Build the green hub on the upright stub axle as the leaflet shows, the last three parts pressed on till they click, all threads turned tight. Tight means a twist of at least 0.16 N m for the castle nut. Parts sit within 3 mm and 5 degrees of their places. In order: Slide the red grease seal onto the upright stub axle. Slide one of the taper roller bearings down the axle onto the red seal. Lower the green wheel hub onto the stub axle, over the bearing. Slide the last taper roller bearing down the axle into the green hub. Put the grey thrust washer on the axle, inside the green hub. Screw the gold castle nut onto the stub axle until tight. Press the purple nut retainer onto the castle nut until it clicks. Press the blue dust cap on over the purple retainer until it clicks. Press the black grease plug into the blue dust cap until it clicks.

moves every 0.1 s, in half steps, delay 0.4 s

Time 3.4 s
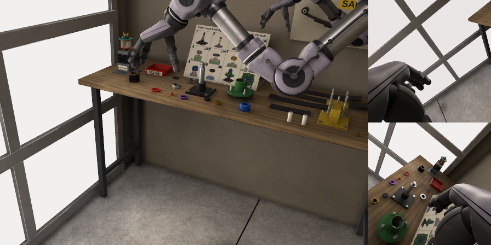C526 R605575649500600500410500544096t515488623i526605624m505606625r484606622l460602603e693576635 L484575493500600500590500456096t515512623i526395624m505394625r484394622l460398603e570572463

hold
B501499503
B502498511
B504495522
B506493533
B508490543
B510488552
B512487561
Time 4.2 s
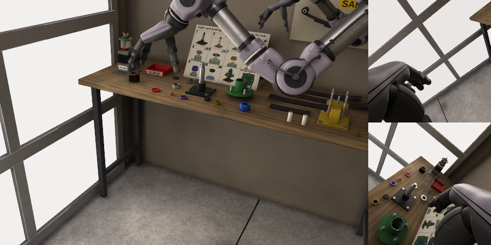C526 R601575648500600500409500541096t515488623i526605624m505606625r484606622l460602603e689576637 L485575489500600500591500459096t515512623i526395624m505394625r484394622l460398603e571572461

B513486567
B515484573
B515483577
B516483579
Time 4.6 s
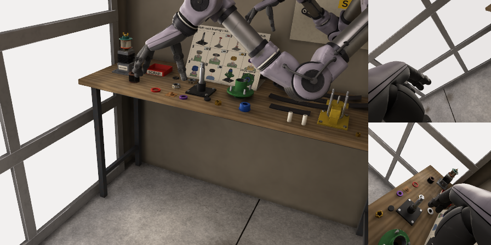C526 R581575643500600500404500526096t515488623i526605624m505606625r484606622l460602603e670576646 L490575468500600500596500474096t515512623i526395624m505394625r484394622l460398603e580572454

B516483579
B515484576
B515484576
B514485572
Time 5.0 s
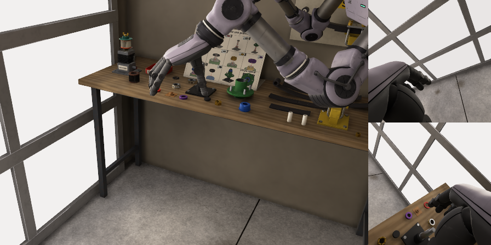C526 R552575630500600500400500504096t515488623i526605624m505606625r484606622l460602603e638576653 L505575439500600500600500496096t515512623i526395624m505394625r484394622l460398603e595572446

B512486564
B511488557
B510489550
B508491540
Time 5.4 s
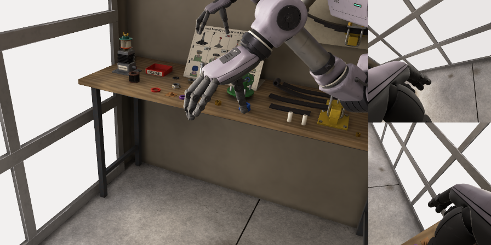C526 R528575611500600500402500481096t515488623i526605624m505606625r484606622l460602603e607576653 L525575414500600500598500519096t515512623i526395624m505394625r484394622l460398603e612572442

B505494529
B503496519
B502498508
hold
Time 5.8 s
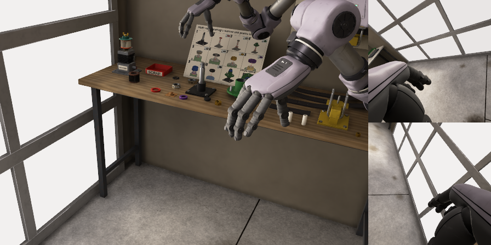C526 R514575596500600500406500466096t515488623i526605624m505606625r484606622l460602603e586576649 L541575400500600500594500534096t515512623i526395624m505394625r484394622l460398603e623572441

hold
hold
hold
hold
